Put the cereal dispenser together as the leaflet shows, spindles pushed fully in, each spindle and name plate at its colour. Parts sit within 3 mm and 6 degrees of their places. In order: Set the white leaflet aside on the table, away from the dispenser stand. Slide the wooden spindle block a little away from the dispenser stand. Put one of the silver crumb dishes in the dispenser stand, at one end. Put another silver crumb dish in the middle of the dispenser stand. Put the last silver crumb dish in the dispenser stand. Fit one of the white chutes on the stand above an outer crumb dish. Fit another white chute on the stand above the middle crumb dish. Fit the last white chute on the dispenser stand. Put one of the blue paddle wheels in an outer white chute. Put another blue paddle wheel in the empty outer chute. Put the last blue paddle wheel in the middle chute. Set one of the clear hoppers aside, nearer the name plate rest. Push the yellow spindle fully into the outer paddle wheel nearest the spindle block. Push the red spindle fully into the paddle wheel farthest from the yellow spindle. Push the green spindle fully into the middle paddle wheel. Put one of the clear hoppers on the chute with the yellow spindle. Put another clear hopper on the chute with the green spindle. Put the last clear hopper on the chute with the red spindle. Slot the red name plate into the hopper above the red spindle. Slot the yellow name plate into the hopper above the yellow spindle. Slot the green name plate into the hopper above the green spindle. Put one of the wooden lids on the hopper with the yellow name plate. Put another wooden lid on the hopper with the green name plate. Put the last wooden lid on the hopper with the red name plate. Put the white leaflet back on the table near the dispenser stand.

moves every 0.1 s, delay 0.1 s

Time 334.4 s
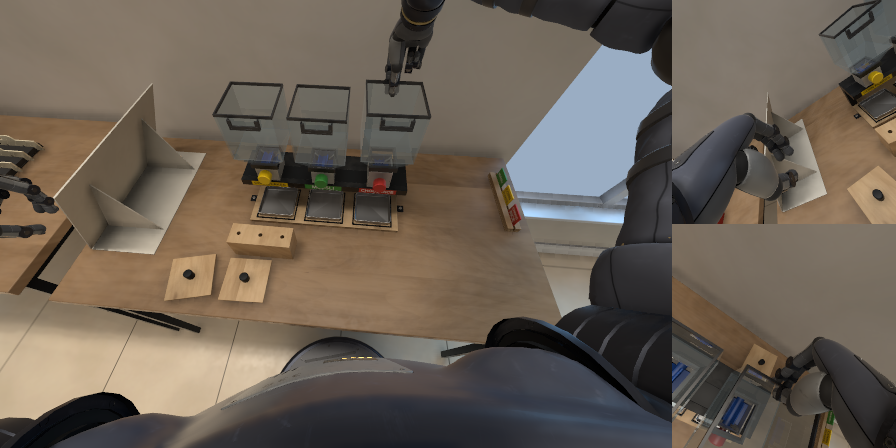C559 R529574380498597477509523597000t515540624i524552626m506552625r490543557l480538554e590523313 L384579299500597526499526403018t515470624i523437625m506436625r490460566l479461560e371553185

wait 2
R500501501500502499500
R500502502501504499500
R500503501501503499500
R500504500
R500505499
R500505499
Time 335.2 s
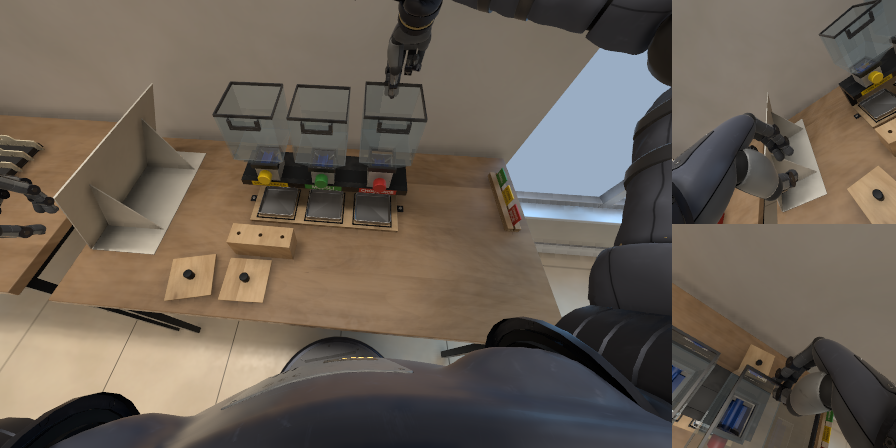C559 R530576381498598479513521597000t515540624i524551626m506552625r490543557l480538554e589523314 L384579299500597526499526403018t515470624i523437625m506436625r490460566l479461560e371553185

R500506499
R500506498
hold
R501500499
hold
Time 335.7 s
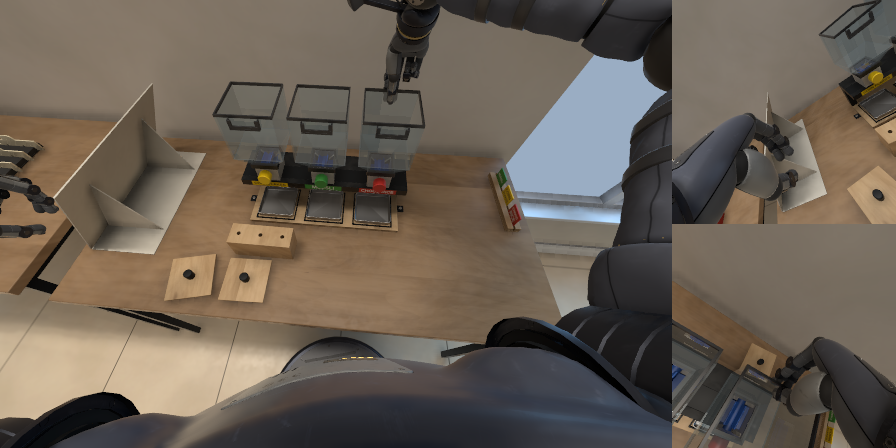C559 R529579380498598479513521597000t515540624i524551626m506552625r490543557l480538554e590525314 L384579299500597526499526403018t515470624i523437625m506436625r490460566l479461560e371553185

hold
R500501500t504531485i495484492m499487493l499500500
Rt501511496i498494498m500496498l499500500
Rt500499500i499501500m500501500l501500500
Rt499498500i498503500m499502500l501500500
Rt500497500i500504500m500503500
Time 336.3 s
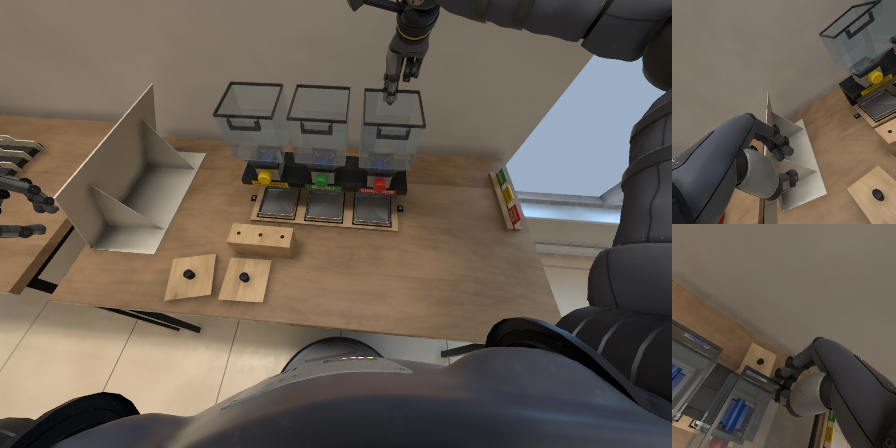C559 R529579380498598479513521597001t515537625i524553626m506554625r490543556l479538554e590525314 L384579299500597526499526403018t515470624i523437625m506436625r490460566l479461560e371553185

Rt500497500i500504500m500504500
Rt500492500i499511500m500510501r500498503l500500503
Rt500495500i499509500m500508501r500499503
Ri499506500r500498507
hold
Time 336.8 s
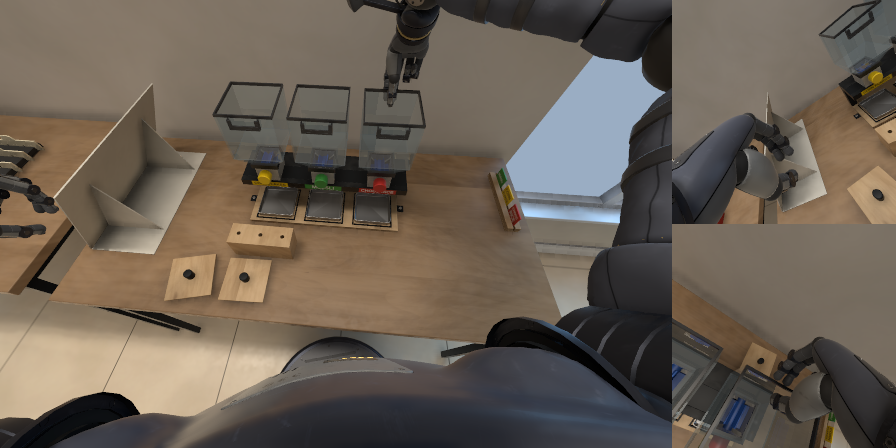C559 R529579380498598478513522597017t515531625i524563626m506563625r490542559l479538557e590525314 L384579299500597526499526403018t515470624i523437625m506436625r490460566l479461560e371553185

R500499500r500500504l500500501
R501495500r500500502
R500490500r500500502l500501501
R500484500
R500479500l501501501
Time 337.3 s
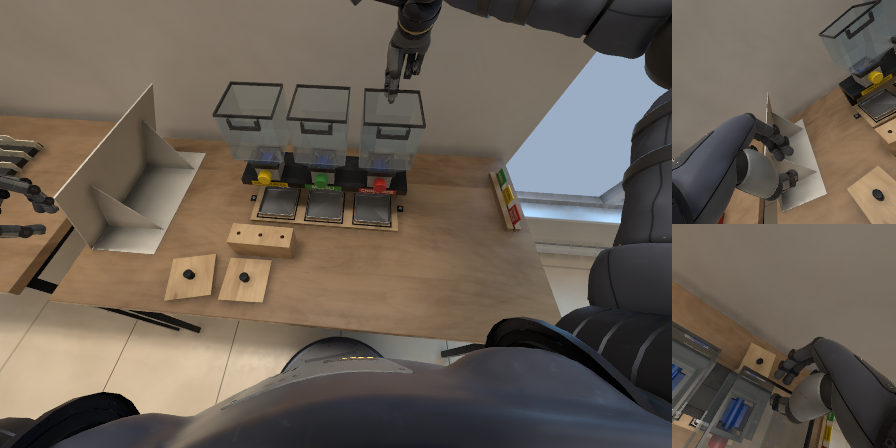C559 R530576380498598478513522597018t515530625i523563626m506563626r490541565l479538558e590524314 L384579299500597526499526403018t515470624i523437625m506436625r490460566l479461560e370553185

R500477499r500499501l500500501
R500480499l500500501
R500488500
hold
hold
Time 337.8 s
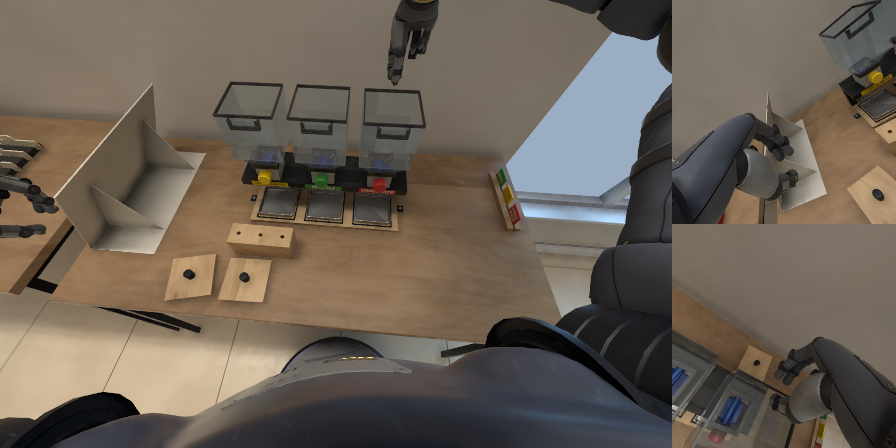C559 R530567380498598478513522597018t515530625i523563626m506563626r490540566l478539559e589521313 L384579299500597526499526403018t515470624i523437625m506436625r490460566l479461560e371553185

hold
hold
R505498498501502500500t500498500i500502500m500502500e504495496
R512495497501505500500
R519494495501508500500
R526495493502510500500
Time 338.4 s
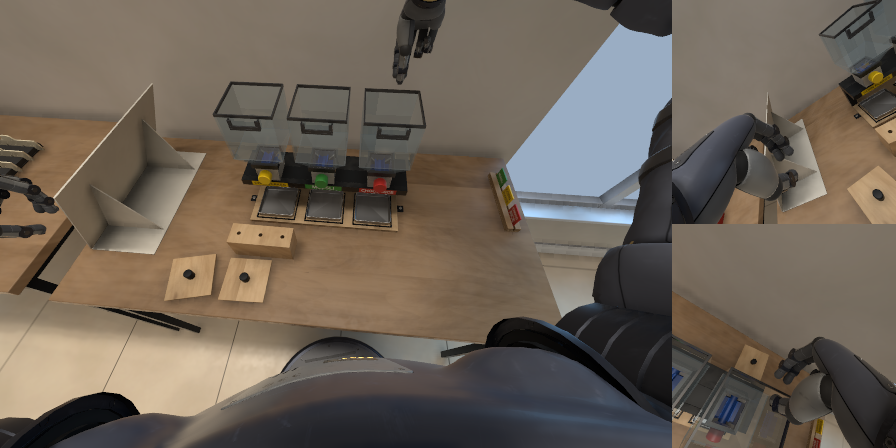C559 R533566379497598480518521596021t515529625i523565626m506565626r490540566l478539559e590519312 L384579299500597526499526403018t515470624i523437625m506436625r490460566l479461560e371553185

R534498490503513499500
R539502489503516499500
R541512488502517499500
R540522489502517499500e524508484
R538528489502516498500
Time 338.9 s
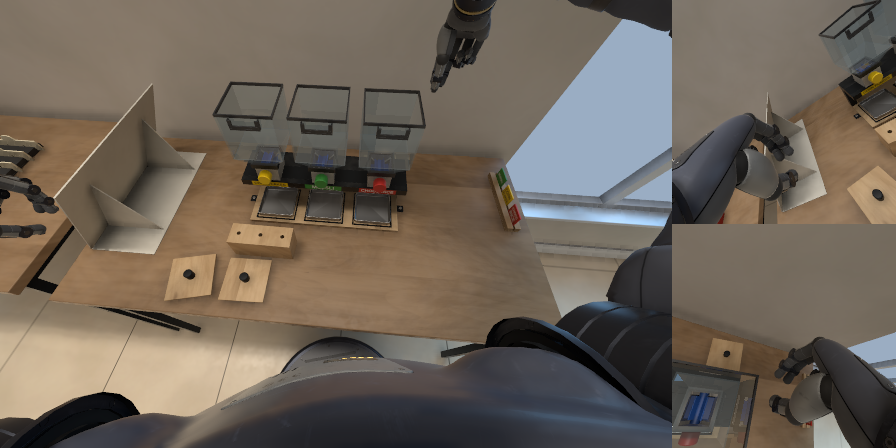C559 R553569374493599486544516588022t515528625i523565626m506565626r490540566l478539559e603521304 L384579299500597526499526403018t515470624i523437625m506436625r490460566l479461560e371553185

R536531490503515498500
R536533490502515498500
R537533489502515498500
R537533489502515498500
R536532490502515498500e514512487
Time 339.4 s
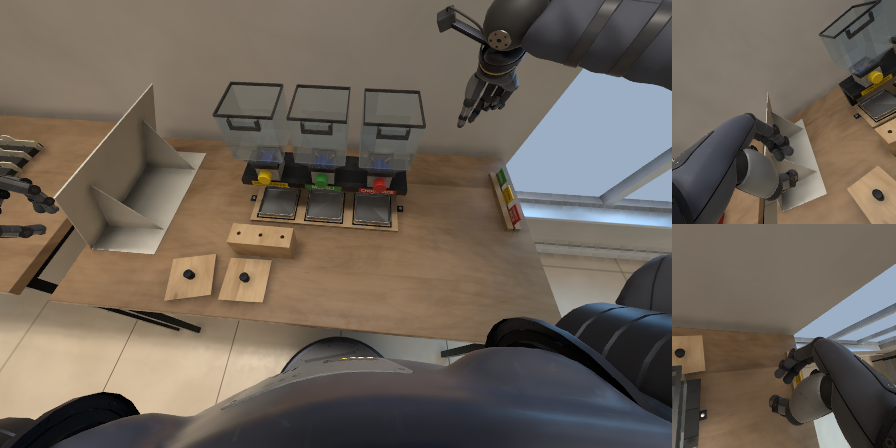C559 R573586368493600493569510572022t515528625i523565626m506565626r490540566l478539559e615529296 L384579299500597526499526403018t515470624i523437625m506436625r490460566l479461560e371553185

R536532490502515498500
R536532490502515498500
R536533490501515497500
R536533490501515497500
R536533490501515497500
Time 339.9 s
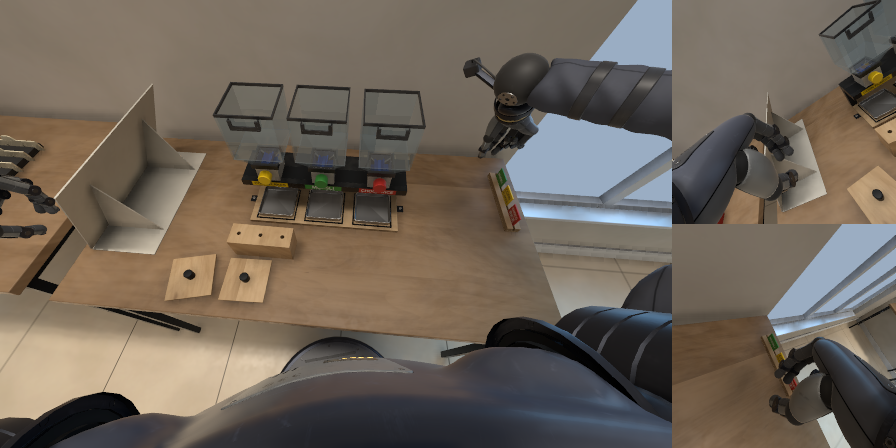C559 R593605363496600498587505550022t515528625i523565626m506565626r490540566l478539559e621537289 L384579299500597526499526403018t515470624i523437625m506436625r490460566l479461560e371553185

R536532490501515497500
R536532490501515497500
R536532489501515497500
R535532490501515497500
R535532490501515497500
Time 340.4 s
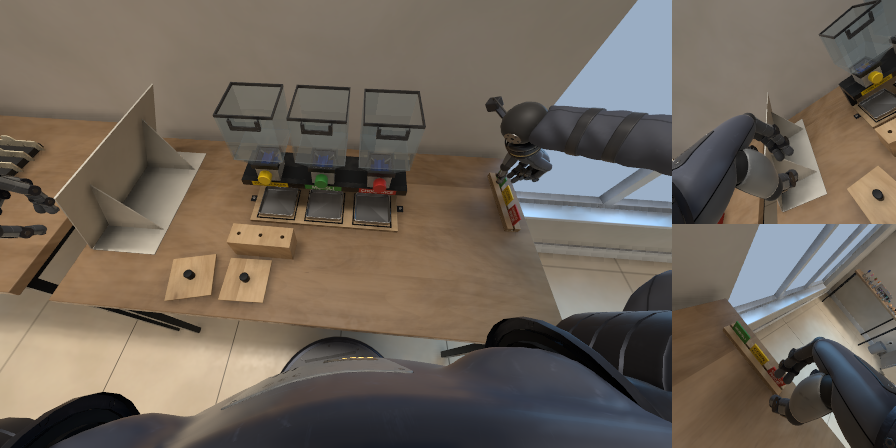C559 R613623357501600500597499523022t515528625i523565626m506565626r490540566l478539559e624544286 L384579299500597526499526403018t515470624i523437625m506436625r490460566l479461560e371553185

R534531490501515497500
R532529491501514497500
R528525493500512498500
R522520494500509498500
R515514496500506498500
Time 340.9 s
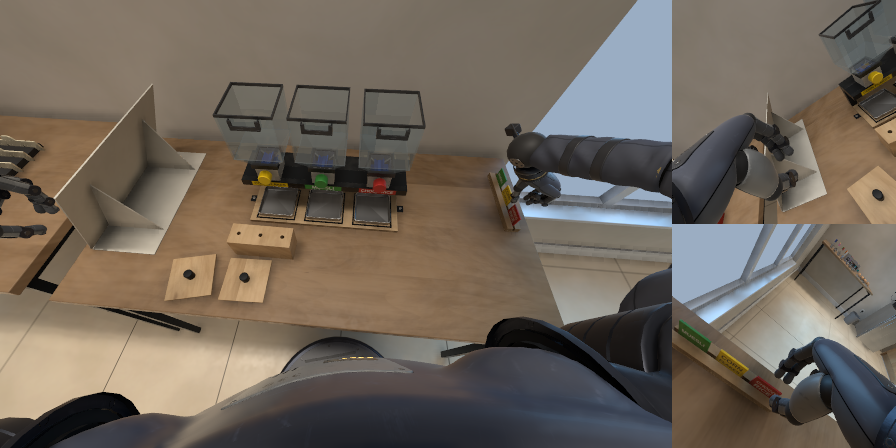C559 R631639353505600500600495497022t515528625i523565626m506565626r490540566l478539559e623549287 L384579299500597526499526403018t515470624i523437625m506436625r490460566l479461560e370553185

R510509497500504499500
R505504498
R501501500500501500500
hold
R500499500
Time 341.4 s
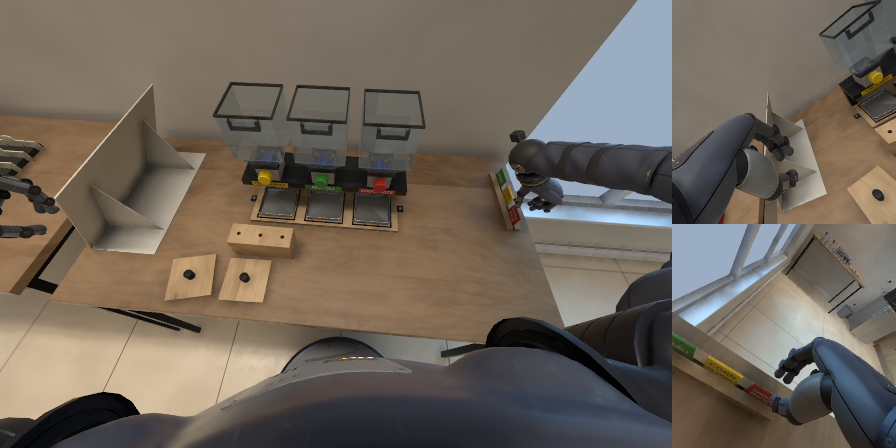C559 R635642352507600500599493492022t515528625i523565626m506565626r490540566l478539559e623551289 L384579299500597526499526403018t515470624i523437625m506436625r490460566l479461560e371553185

R500500500
R500504500
R499508500
R499512500
R500514500
R500513500
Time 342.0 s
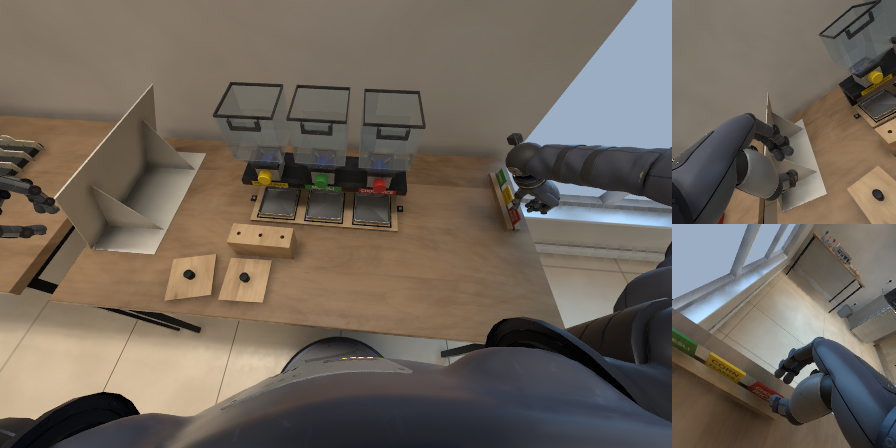C559 R634646352507600500599493492022t515528625i523565626m506565626r490540566l478539559e621553291 L384579299500597526499526403018t515470624i523437625m506436625r490460566l479461560e371553185

R500512500
R500509500
R500506500
R500503500
hold
